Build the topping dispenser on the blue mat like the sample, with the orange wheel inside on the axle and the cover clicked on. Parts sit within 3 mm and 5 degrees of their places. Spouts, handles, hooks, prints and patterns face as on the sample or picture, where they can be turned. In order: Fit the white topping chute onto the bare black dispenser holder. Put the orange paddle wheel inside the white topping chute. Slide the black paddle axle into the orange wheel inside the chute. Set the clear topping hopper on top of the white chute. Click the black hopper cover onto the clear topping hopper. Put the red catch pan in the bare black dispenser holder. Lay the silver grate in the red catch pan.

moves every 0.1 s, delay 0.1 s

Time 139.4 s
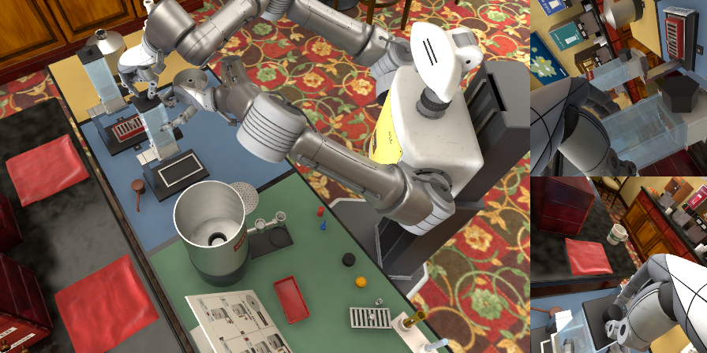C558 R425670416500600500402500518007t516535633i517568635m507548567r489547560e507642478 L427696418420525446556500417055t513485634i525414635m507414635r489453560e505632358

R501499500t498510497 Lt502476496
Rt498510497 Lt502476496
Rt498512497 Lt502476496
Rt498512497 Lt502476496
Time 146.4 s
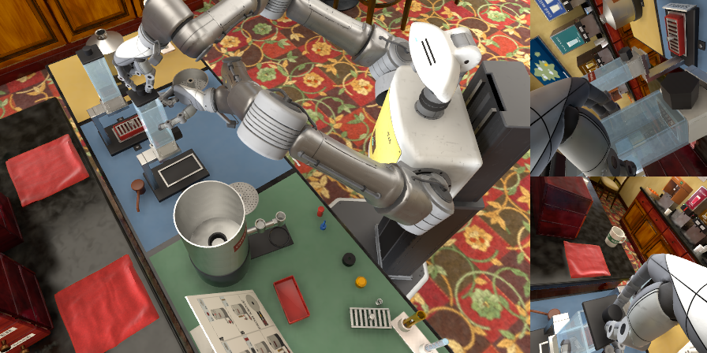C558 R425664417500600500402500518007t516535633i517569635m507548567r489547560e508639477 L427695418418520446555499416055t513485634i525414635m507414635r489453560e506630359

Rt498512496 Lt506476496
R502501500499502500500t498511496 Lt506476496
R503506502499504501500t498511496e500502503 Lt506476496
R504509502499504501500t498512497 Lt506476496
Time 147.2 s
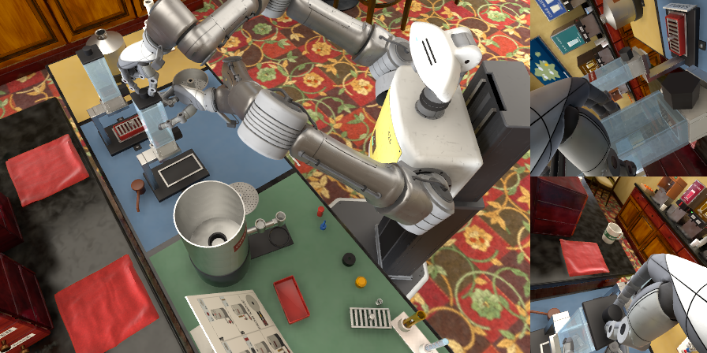C558 R425668417499600498403499523007t516535634i517568635m507548567r489547560e508640479 L427695418418520446555499416055t513485634i525414635m507414635r489453560e506630359

Rt498512496 Lt506476496
Rt498512496 Lt506476496
Rt498512496 Lt506476496
R501500499t498511496 Lt506476496
R501502499t498511496 L502499498t506476496
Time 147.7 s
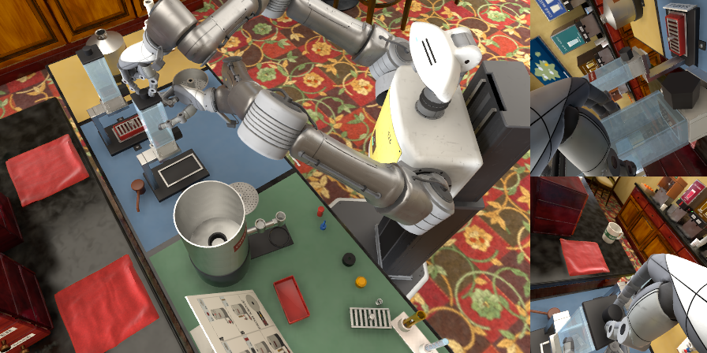C558 R426668417499600498403499523007t516535633i517569635m507548567r489547560e508640479 L427695418418520446555499416055t513485634i525414635m507414635r489453560e506630359

R501504499t498512497 Lt506476496
R501505499t498512497 Lt506476496
R501505499t498512497 Lt506476496
R502504500t498512496 L501497500t506476496
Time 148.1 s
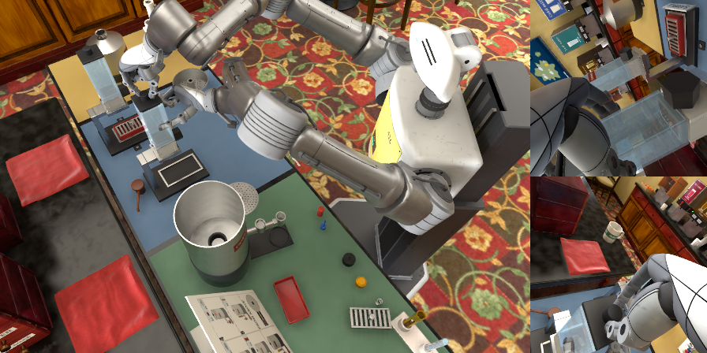C558 R425670417499600499403499523007t516535634i517568635m507548567r489547560e507641480 L427695418418520446555499416055t513485634i525414635m507414635r489453560e506630359

R502502500t498512496 L501496500t506476496
R502503500t498512496 L502495500t506476496
R502504500t499514495i502486496 L502495499t506476496
Rt499517494i502483494m500500501 Lt506477496
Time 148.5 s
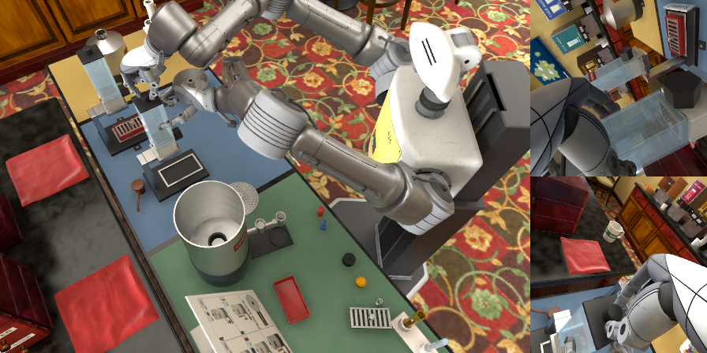C558 R425671417498600498403499523007t516535633i517569635m507548567r489547560e507642480 L427695418418520446555499416055t513485634i526414635m507414635r489453560e506630359

R501504499t500520493i503480493 Lt506477496
Rt500522492i503477492 Lt506477496
Rt501525490i504475490 Lt506477497
Rt501526490i504474490 Lt506478497
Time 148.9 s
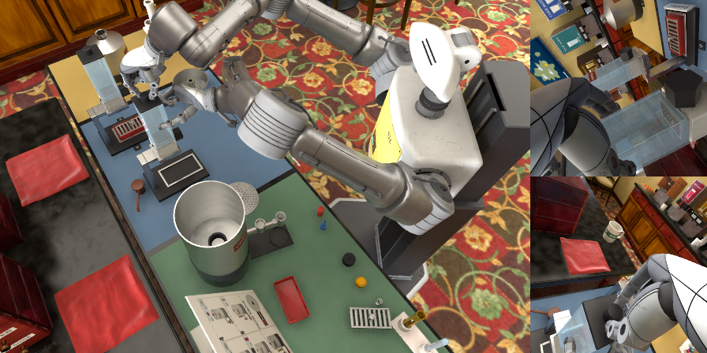C558 R425672417498600498403499523006t516536633i517568635m507548568r489547560e507642480 L427695418418520446555499416055t513485634i526414635m507414635r489453560e506630358

R502505499t501526490 L501497500t506478497
R502507499t500526490 L501499500t506478497
R502508499t500525490 L501500500t506478497
R502508499t501525490 L501501500t506478497
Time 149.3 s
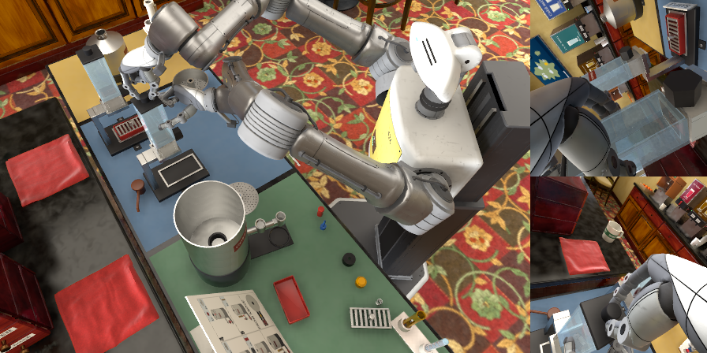C558 R425672418498600498403498524005t516537633i524568635m507548568r489547560e507642480 L427695418418520446555499417055t513485634i526413636m507414635r489453560e506630359

R502508498t501525490 Lt506478496
Rt502525490 Lt507478496
Rt502525490i497473489 Lt507477496
Rt502525490 Lt507477496
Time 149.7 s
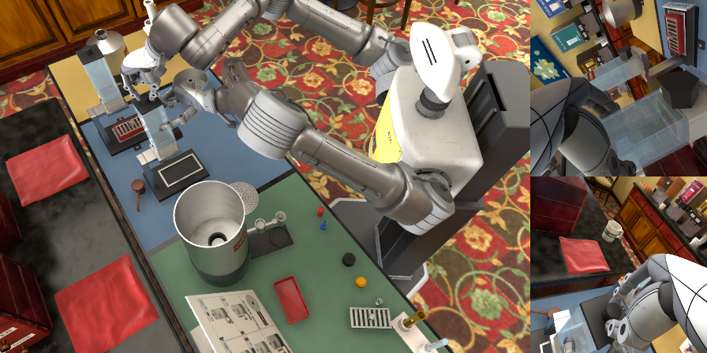C558 R425672418498600498403498524005t516537633i524568635m507548568r489547560e507643481 L427696418419520446556499417055t513485634i526413636m507414635r489453560e506631359

R502505499t503522492i499476491 Lt507476496m499512497
R501502500t502516495i503484495m500500499 Lt507476496
R501500499t501510497i501490497 Lt507477496
R501498498t501504499i500496499m500501500 Lt507477496
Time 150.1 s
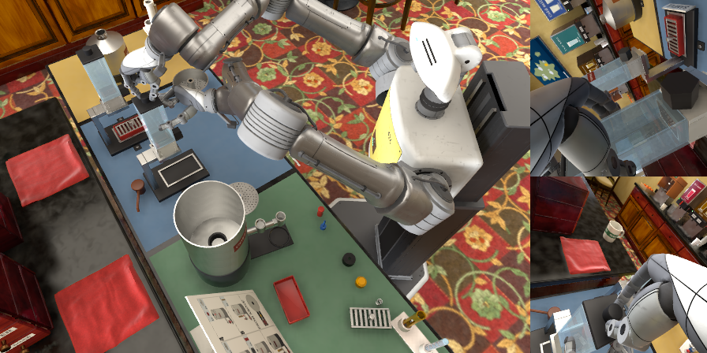C558 R425672418498600498403499523006t516536633i517568635m507548568r489547560e507643481 L427696418418520446555499416055t513485634i526413635m507414635r489453560e506631359

R502497497t500501500i499500500m500500501 Lt507477496
Rt500500499 Lt507477496
Ri500500499 Lt507477496
Rt500500499i500500499 Lt507477496
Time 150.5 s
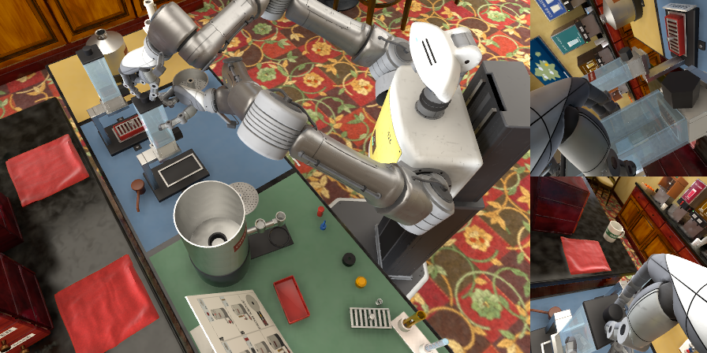C558 R425672417499600498403499523009t516534633i516570635m507548568r489547560e507642480 L427695418418520446555499416055t513485634i525413635m507414635r489453560e506631359

Rt499498500i500502500 Lt507477496
Rt499496500i500504500 Lt507477496
R502498499t499496500i500504500 Lt507477496
Rt499496500i500502500m500499502r500499502 Lt507477496
Rt499497501m500499506r500499505 Lt507477496
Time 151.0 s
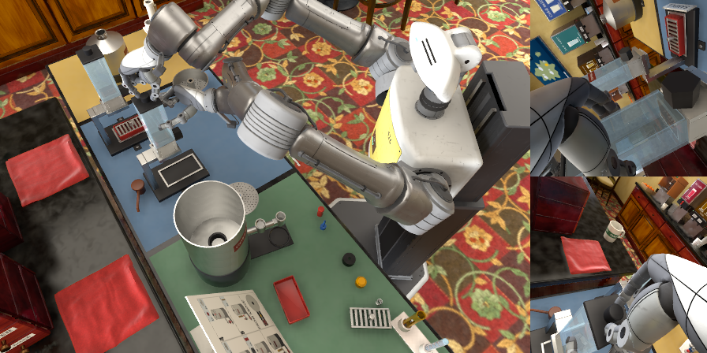C558 R425672417499600498403499523014t515531633i516574635m507548568r489547560e507642480 L427695418418520446555499416055t513485634i525413635m507414635r489453560e506631359

Rt499497501i500500501m499498508r500499506 Lt507477496
R502498499m499499508r500499506 Lt507477496
Rm499500506r500499505 Lt507477496
Rm500500502r500498505 Lt507477496
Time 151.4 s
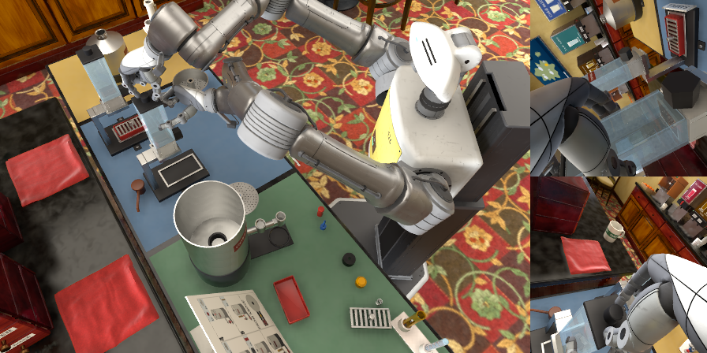C558 R425672417499600498403499523017t515527634i516575636m507546576r489545566e507642480 L427695418418520446555499416055t513485634i525413635m507414635r489453560e506631359

Rm500501502 Lt507477496
Lt507477496
R500500499 Lt507477496
R499501498 Lt507477496
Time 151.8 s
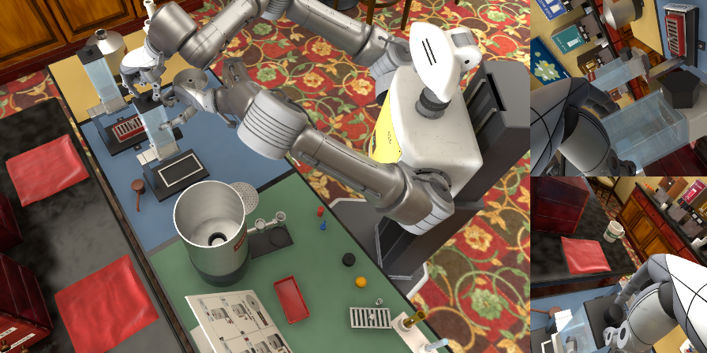C558 R425671417499600498403499523018t515527634i516575636m507547579r489543571e507642480 L427696418418520446555499416055t513485634i525413635m507414635r489453560e506631359

R499501498t500502501i500496500m500500501 Lt507477496
R500500498t501506501i500492500 Lt507477496
Rt501509500i500489500 Lt507477496
Rt501506500i500494500 Lt507477496
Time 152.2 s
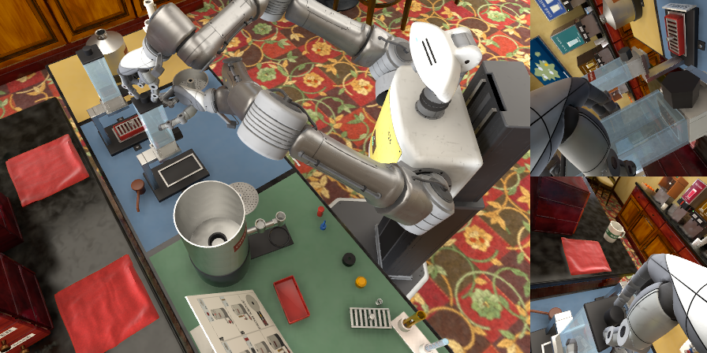C558 R425672416499600498403499523013t515529635i516570636m507547580r489543571e507642479 L427696418418520446555499416055t513485634i525413635m507414635r489453560e506631359

Rt501506499i500499499 Lt507477496
Ri501493498 Lt507477496
Rt501511497i502487496m500500497r500501498 Lt507477496
Rt501517495i503480494r500500497 Lt507477496
Rt501518494m500500496r500500497 Lt507477496
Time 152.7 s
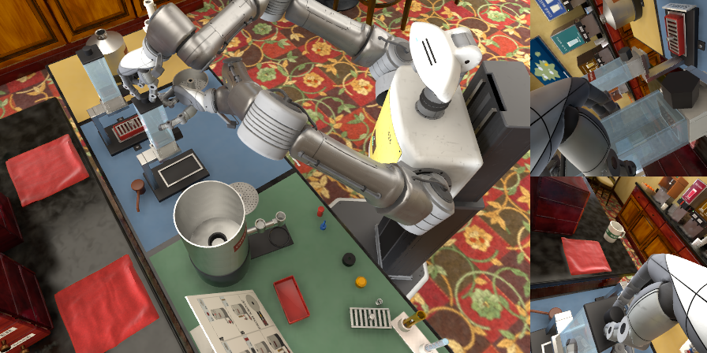C558 R425672416499600498403499523008t516533635i516567636m507547579r489544570e507642479 L427696418418520446555499416055t513485634i525413635m507414635r489453560e506631359

Rt501518494m500500497r500500497 Lt507477496
Rt501518494m500500497r500500497 Lt507477496
Rt501518495m500500497r500500497 Lt507477496
Rt501518495m500500497r500500497 Lt507477496
R501498499t501518495m500500497r500501497 Lt507477496
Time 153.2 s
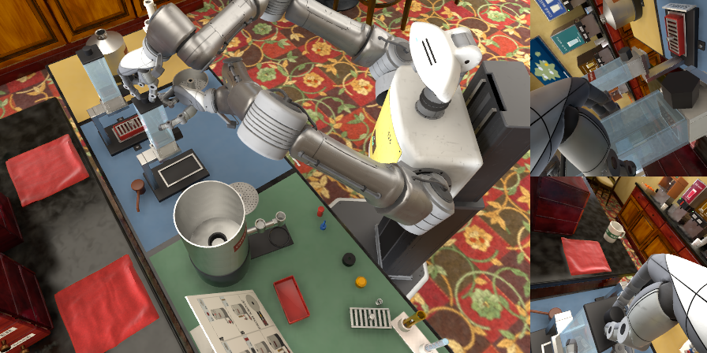C558 R425672416499600499403499523008t516533634i517567636m507547575r489544566e507642479 L427696418418520446555499416055t513485634i525413635m507414635r489453560e506631359

R501497499t501518495m500500497r500501497 Lt507477496
R502494499t501518494m500500497r500501497 Lt507477496
R502491499t501518494m500500497r500501498 Lt507477496
R502489500t501518494m500500497 L502498499t507477496
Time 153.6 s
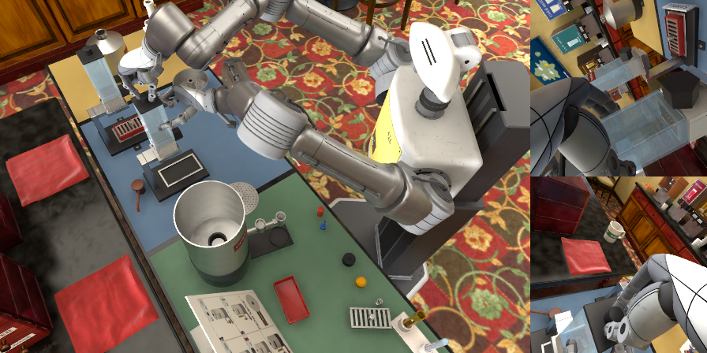C558 R424671416499600499403499523008t516533634i517566636m507548571r489545562e507642479 L427696418418520446555499416055t513485634i525413635m507414635r489453560e506631359

R502487500t501518495m500501498r500502499 L502496499t507477496
R501486500t501518495 L501494499t507477496
R502487499t501518495m500501499 L501493499t507477496
R502489499t501518494 L501493499t507477497
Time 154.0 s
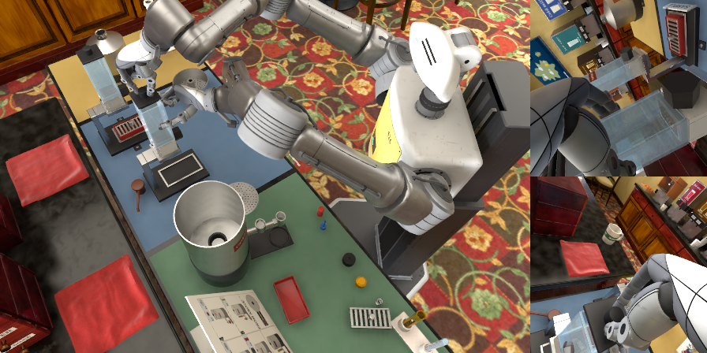C558 R425666417499600499403499523008t516533634i517566636m507548568r489547560e507640477 L427695418418520446555499416055t513485634i525413635m507414635r489453560e506630359

R501491499t501518494e501495494 L501493499t507477497
R501494499t501518494 Lt507477496
Rt501518495 Lt507477496
Rt501518495 Lt507477497
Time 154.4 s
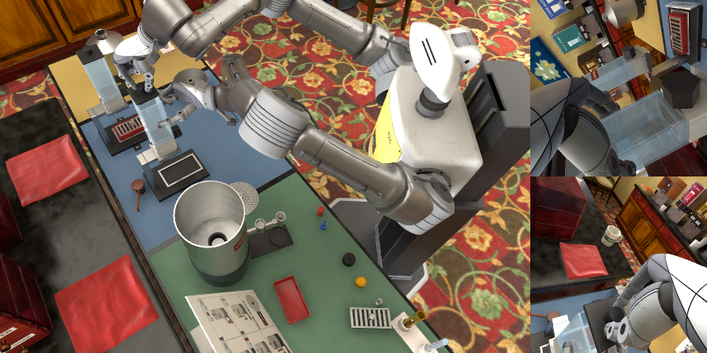C558 R425663416499600498403499523008t516533634i517566636m507549568r489547560e508638476 L427693418418520446555499416055t513485634i525413635m507414635r489453560e507629358

Rt501518495 L501498500t507477497
Rt501518494 Lt507477497
Rt501518494 Lt507477497m499511498
Rt501518494 Lt507477497
Rt501518495 L502501499t507477496
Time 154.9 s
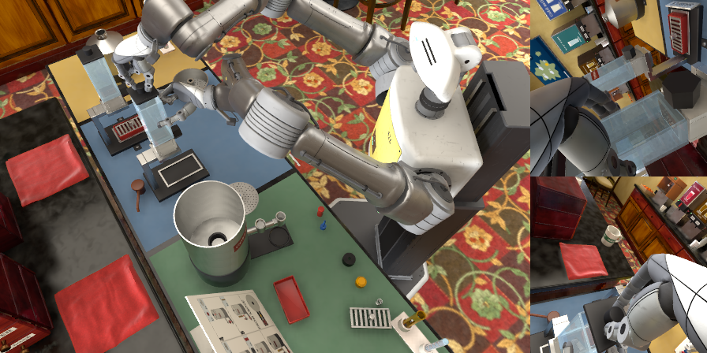C558 R424663416499600498403499523008t516533634i517566636m507549568r489547560e508638476 L427693418418520446555499416055t513485634i525413635m507414635r489453560e507629358

Rt501518495 L501504500t507477496
Rt501518495 L501506500t507477496
Rt501518494 L501505499t507477496
Rt501518494 L501504499t507477496
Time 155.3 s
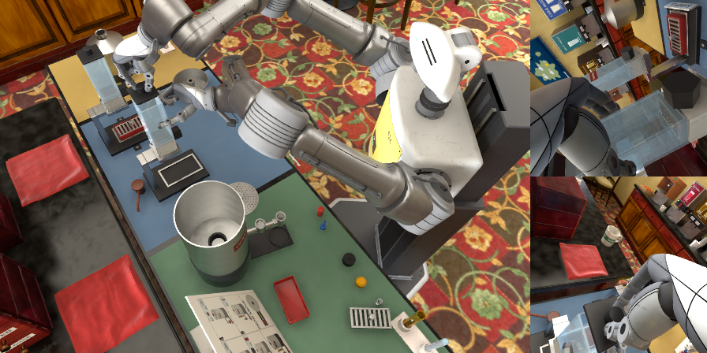C558 R424663416499600498403499523008t516533634i517566636m507549568r489547560e508638476 L427694418418520446555499416055t513485634i525413635m506414635r489453560e506630359

Rt501518494 L501504499t507477496
Rt501518495 L501505499t507477496
Rt501518495 L500506499t507477496
Rt501518495 L500507499t507477496
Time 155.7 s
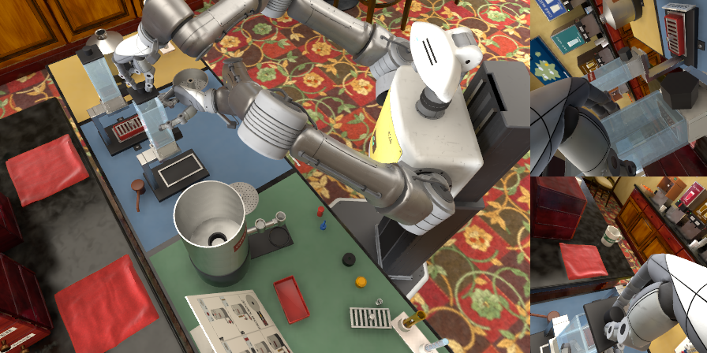C558 R425663416499600499403499523008t516533634i517566636m507549568r489547560e508638476 L427696418418520446555499416055t513485634i525413635m506414635r489453560e506631359

Rt501518494 L500507499t507477496
Rt501518494 Lt507477496
Rt501518494 Lt507477496
Rt501518495 Lt507477496
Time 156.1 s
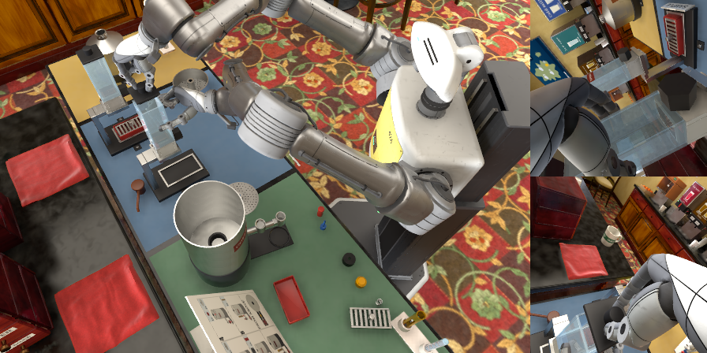C558 R425663416499600498403499523008t516533634i517566636m507549568r489547560e508638476 L427697418418519446555499416055t513485634i524414635m506414635r489453560e505632360

Rt501518495 L500506498t507477496
Rt501518495 Lt507477497
R500501500499500500500t501518494 L500504498t506477497
R500503501498499501500t501518494 L501502499t506477497
R500505501t501518494 L501501499t506477497
R501506500499500500500t501518495 L501499499t506477497
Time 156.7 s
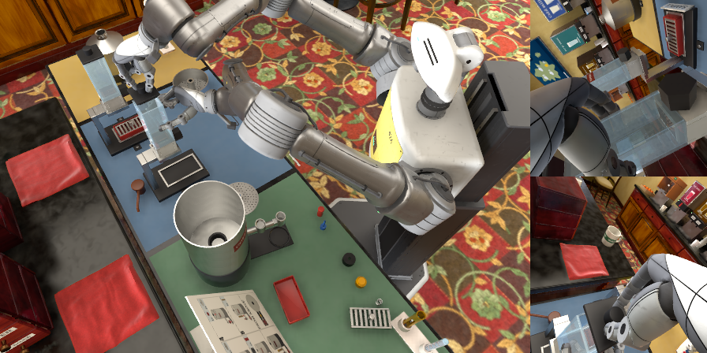C558 R425664417498600497403499523008t516533634i517566636m507549568r489547560e508639477 L427696418418520446555499416055t513485634i525414635m506414635r489453560e506631360

R502506499t501518495 L501498499t506476496
R502505499t501518495 L501497499t506476496
R501505499t501518494 L502497499t506477496
R501504499t501518494 L502496499t506477496
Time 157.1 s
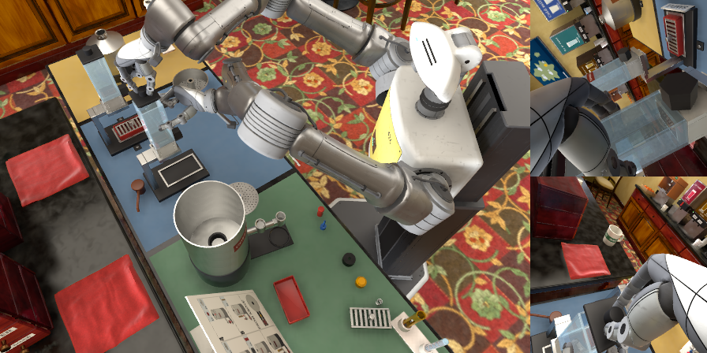C558 R424667417498600496403499523008t516533634i517566636m507549568r489547560e508640479 L427696418418520446555499416055t513485634i525414635m506414635r489453560e506631359

Rt501518494 Lt506477496
Rt501518495 Lt506477497
Rt501518495 Lt506477497
Rt501518495 Lt506478497
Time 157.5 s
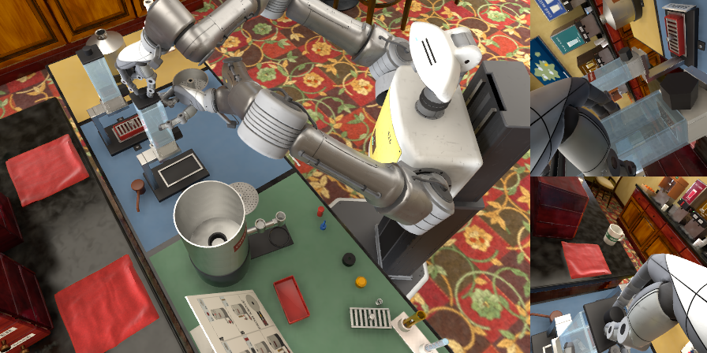C558 R424668417498600496403499522008t516533634i517566636m507549568r489547560e508641479 L427696418418520446555499416055t513485634i525414635m506414635r489453560e506630359

R502500500t501518494 Lt506478497
R503503500t501518494 L501500499t506478497
R503505499500499501500t501518494 L501501500t506478497
R503505499t501518495 L501501500t506478497
R502505499500500501500t501518495 L501500499t506478497
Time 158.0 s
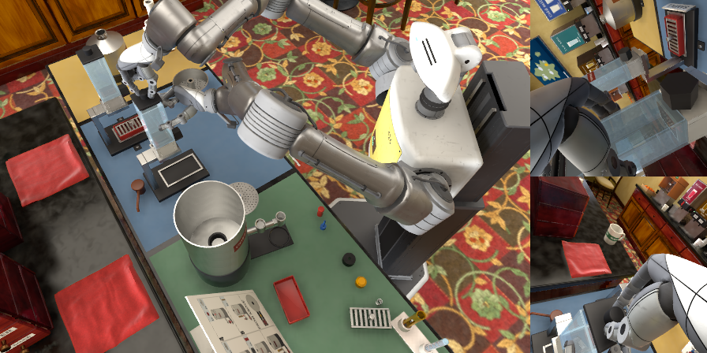C558 R425669417498600496402499522008t516533634i517566636m507549568r489547560e508641480 L427696418418520446555499416055t513485634i525414635m506414635r489453560e506631359

R502505499t501518495 Lt506477497
R501506499t501518494 Lt506477497
R501505500t501518494 Lt506477497
R501504500t501518494 L501499500t506477497
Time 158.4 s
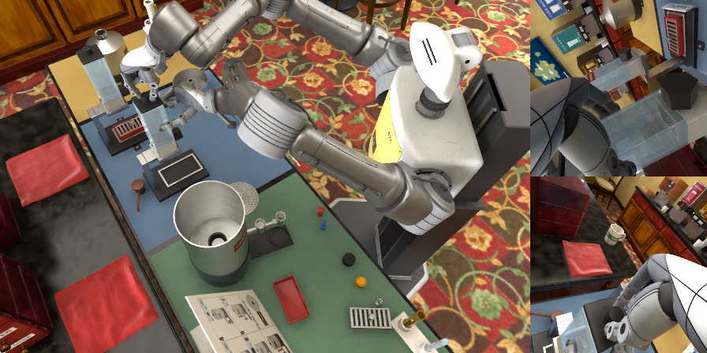C558 R425672417497600496402498522008t516533634i517566636m507549568r489547560e507643481 L427696418418520446555499416055t513485634i525414635m506414635r489453560e506631359

R501503500t501518495 L501498500t506477496e497505498
R501504500t501518495 L501497500t506477496
Rt501518495 Lt505477496
Rt501518495 Lt505477496
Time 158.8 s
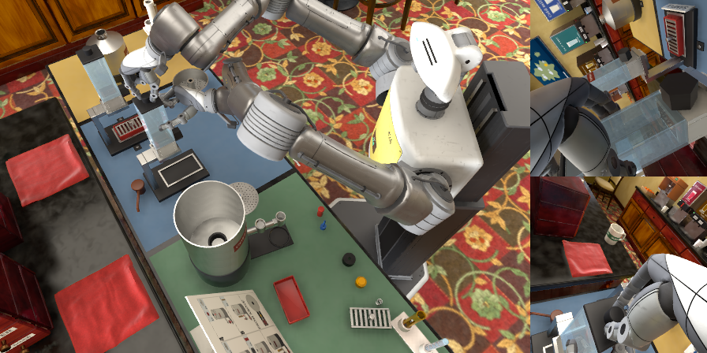C558 R425672417497600496402498522008t516533634i517566636m507549568r489547560e507643482 L427696418418520446555499416055t513485634i525414635m506414635r489453560e505631359

Rt501518495 Lt505477496
Rt501518495 Lt505477497
R502505499t501518495 Lt505478497
R502506499t501518495 L501496499t505478497
R501507500t501517495 Lt505478497
R501509500t501517495 L501495500t505478497
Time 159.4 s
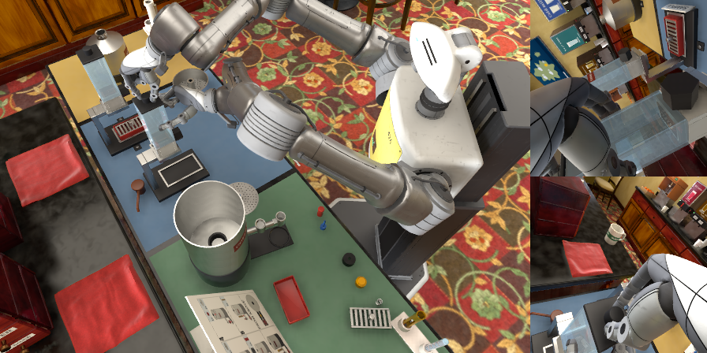C558 R425672417497600496402498522008t516533634i517567636m507549568r489547560e507643482 L427696418418520446555499416055t513485634i525414636m507414635r489453560e505631359

R501510500t501518495 Lt505478497
Rt501518494 Lt505478497
Rt501517494 L501495500t505478497i498511498
Rt501517495 Lt505478497
Rt501518495 Lt505478497
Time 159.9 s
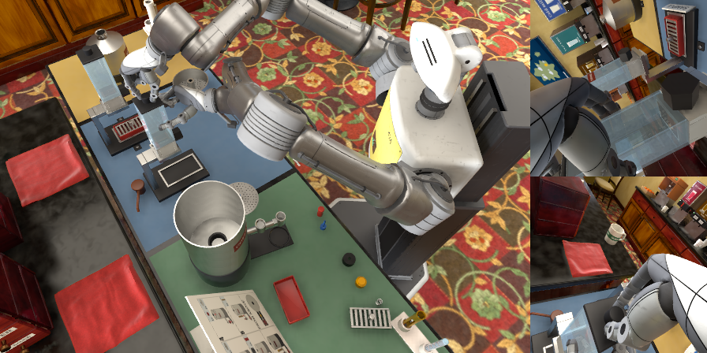C558 R425673417497600495402498522008t516533634i517567636m507549568r489547560e507644482 L427696418418520446555499416055t513485634i526414636m507414636r489453560e506631359

Rt501518495 Lt505478497
R502510499t501518495 Lt502478496i499511499m500510497
Rt501518495 Lt502478496
R502509499t501517495 Lt502478497
R502507499t501517495 L501497499t502478497
R501505499t501517495 L501498499t502477496m498511498
R501503498t501517495 L501499499t502477496
R502501498t501518495 L501500499t502477496
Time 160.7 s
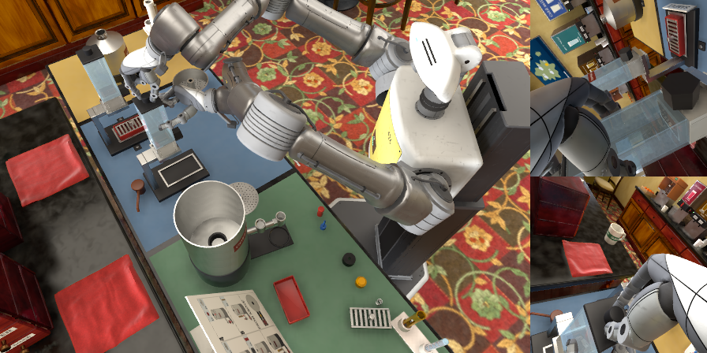C558 R425673417497600496402498522008t516533634i517567636m507549568r489547560e507644482 L427696418418520446555500416055t513485634i527413635m508413635r489453560e506631358

R502499498t501518495 L501501499t502477496
R502497499t501518495 L501502499t502477496
R502497499t501518495 L501503499t501477496
R502497499t501518494 Lt501477496
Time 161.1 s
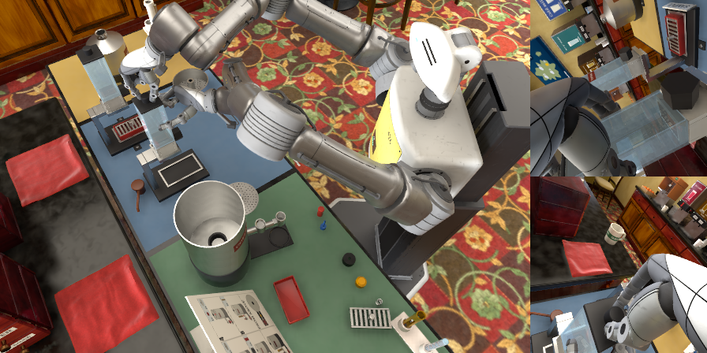C558 R425672417497600496402498522008t516533634i516567636m507549568r489547560e507643482 L427696418418520446555500416055t513485634i526414635m507414635r489453560e505631359

Rt501518494i503481493 Lt501477496
Rt501518494 Lt501476496
Rt501517494 Lt501476496
Rt501518494 Lt501476496m500511498
R501499499t501518495 Lt501476496
R501500499t501514496i502486495 L501504499t501476496
Rt501505499i501495499 Lt500477496
Rt500499500i500501500 Lt500477496
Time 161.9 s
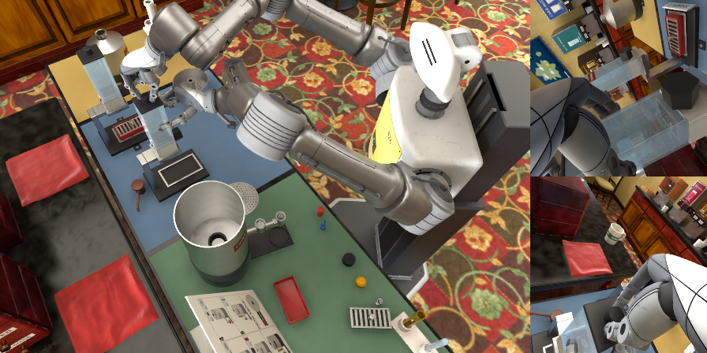C558 R425672417497600496402498522008t516533634i517567636m507549568r489547560e507643481 L427696418418520446555500416055t513485634i526414635m507414635r489453560e505631359

Lt500477496
Rt500499500 Lt500477496
Rt500499500i500500499 Lt500477496
Rt500497500i500502500 Lt500477496
Rt499494500i500507500m500499503r500499503 Lt500477496
Ri500507500m500499505r500497506 Lt500477496
Ri500504500m500499509r500497507 Lt499477496
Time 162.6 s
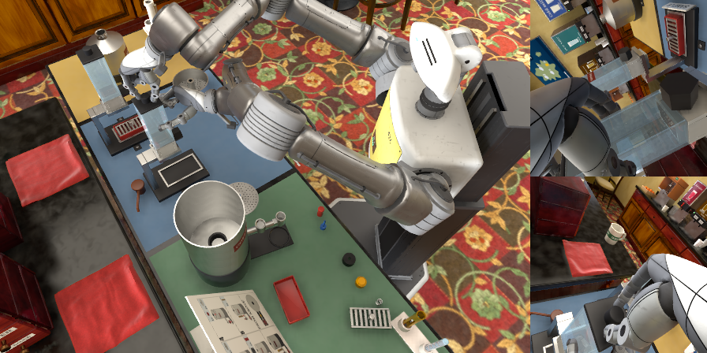C558 R425672417497600496402498522015t515529634i516572636m507549568r489547561e507643481 L427696418418520446555499416055t513485634i526414635m507414635r489453560e505632359

Rt500499500m500499508r500498507 Lt499477496
Ri500499500m500500506r500499505 Lt499477496
Lt499477496
R501495499m500500502r500500502 L501504499t499477496
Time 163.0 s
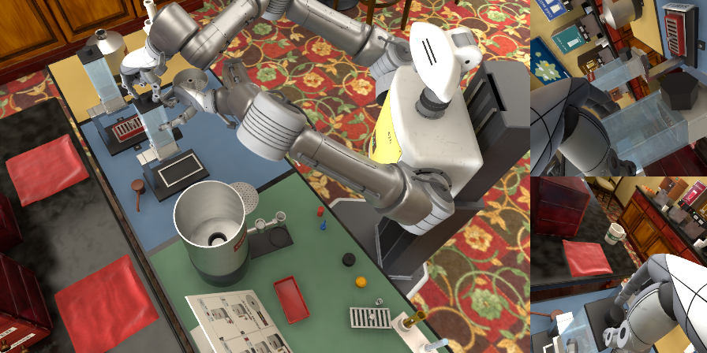C558 R425672417497600496402498522019t514526634i516576636m507547578r489543569e507643481 L427696418418520446555499416055t513485634i526414635m507414635r489453560e505632359

R502489499 L501505498t499477496
R502483499e502491493 L501506498t499477496
R501480499 L500507498t499477496
R500485499m499500501 Lt499477496
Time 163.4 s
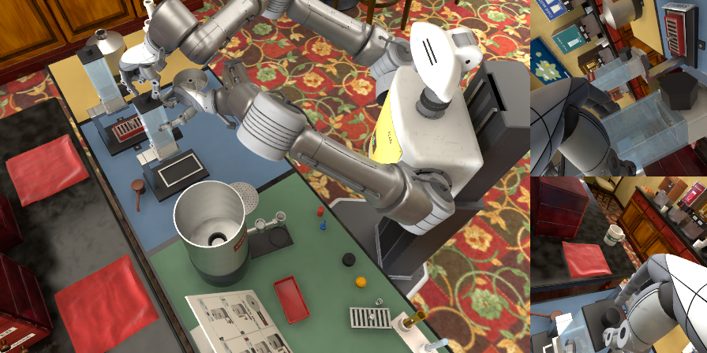C558 R425669417497600496402498522019t514526634i516576636m507547579r489543571e508641480 L427696418418519446555500416055t513485634i525414635m507414635r489453560e505632359

L501507498t498477496
Lt498477496
Lt498477496
Lt498477496
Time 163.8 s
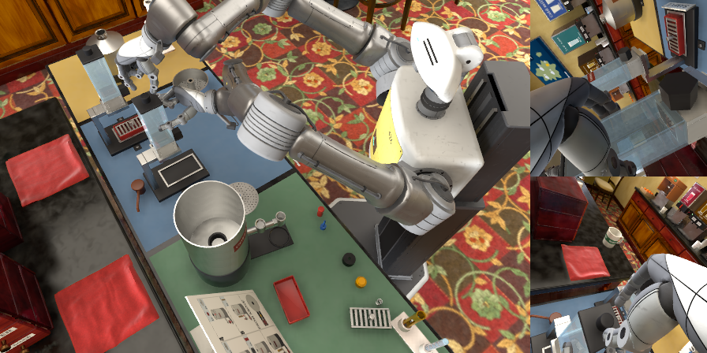C558 R425665417497600496402498522019t514526634i516576636m506547580r489543571e508639479 L427696418418519446555500416055t513485634i525414635m507414635r489453560e505632359

Lt498477496
R500500500 Lt498477496i500511499
R499501499 Lt498477496
Lt497477496
R500500499 Lt497477496
Lt497477496
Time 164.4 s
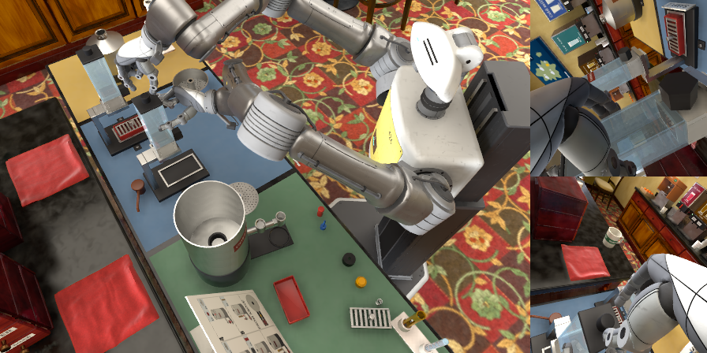C558 R425665417497600496402498522019t514526634i516576636m506547580r489543571e508640479 L427696418418519446555500416055t513485634i526414635m507414635r489453560e505632359

Lt497477496m501511497
L501506498t497477496
L501504498t497477496
L502503499t497477496
R501499499 L502501499t497477496
L502500499t497477496
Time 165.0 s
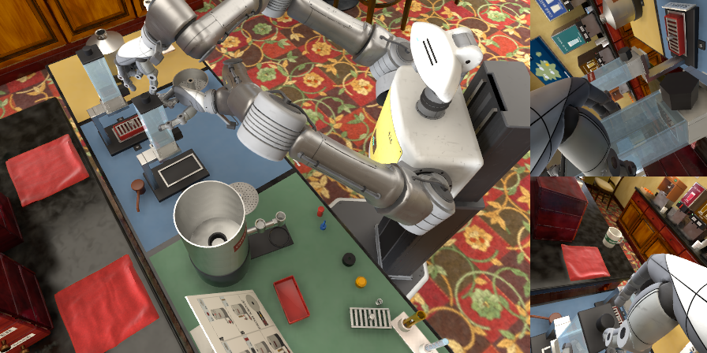C558 R425665417497600496402498522019t514526634i516576636m506547580r489543571e508640479 L427696418418519446555500416055t513485634i526414635m508414635r489453560e505632359

L502499499t496477496
L502498499t496477496
L502497499t496477496
L502497499t496477496
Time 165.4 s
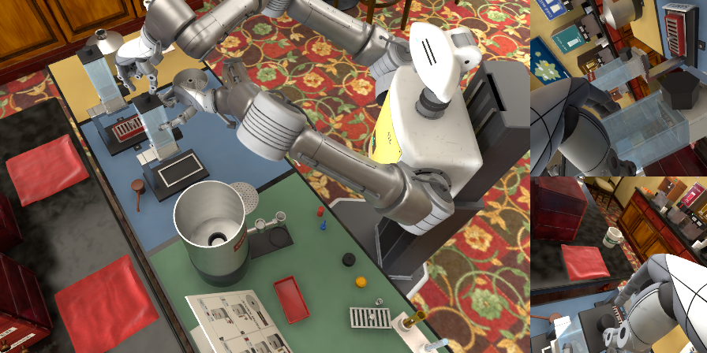C558 R424665417497600496402498522019t514526634i516576636m506547580r489543571e508640479 L427696418418520446555499416055t513485634i527414635m508414635r489453560e506631359

Lt496477496
Lt496477496m499510498
Lt496477496
Lt496477496
R501503499501500499500 Lt496477496
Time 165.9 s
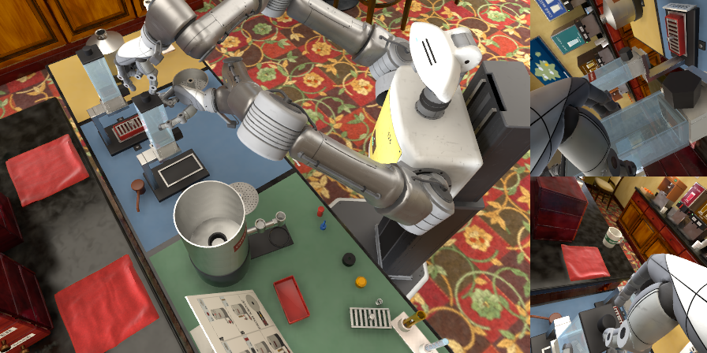C558 R425665417497600496402498522019t514526634i516576636m506547580r489543571e508639479 L427695418418520446555499416055t513485634i527414635m508414635r489453560e506631358

R501509499502501498500 L501501499t496478496
R501513498 Lt496478496
R501514498 L501501499t496478496
R502512499501500500500 L501501500t496477496
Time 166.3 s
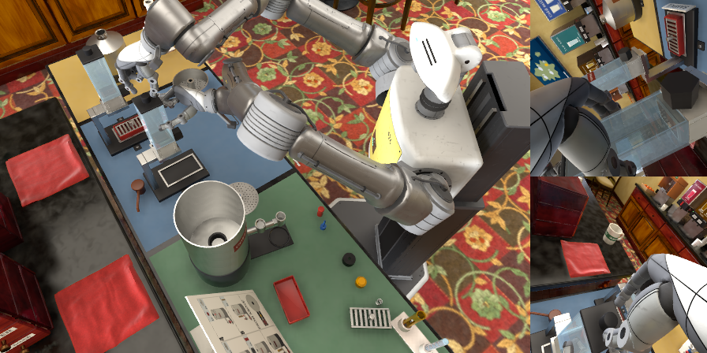C558 R424669417499600498403499523019t514526634i516576636m506547580r489543571e507641478 L427696418418520446555499416055t513485634i527414635m508414635r489453560e506631359

R502508500 Lt496477496
R501505500 Lt496477496
Lt496477496
Lt496477496
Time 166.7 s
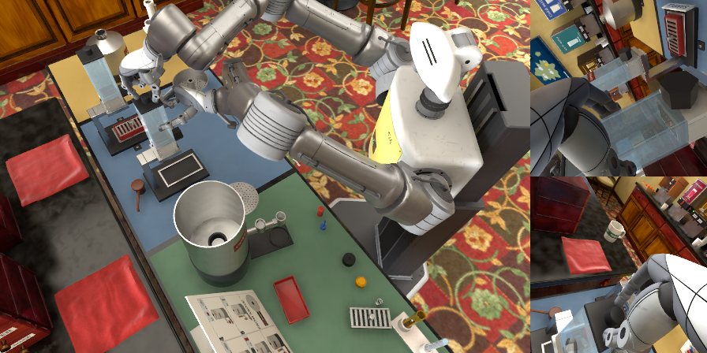C558 R425673417499600499403499523019t514526634i516576636m506547580r489543571e507643479 L427696418418520446555499416055t513485634i526414635m508414635r489453560e505631359

Rt500501500 Lt496477496
Lt496477496
Rt501504500i500495500 Lt496477496
Rt501506500i500493500 Lt496477496
Rt501506500 Lt496477496
Rt501505500i500492499 Lt496477496
Rt500502500i500491499 Lt496477496
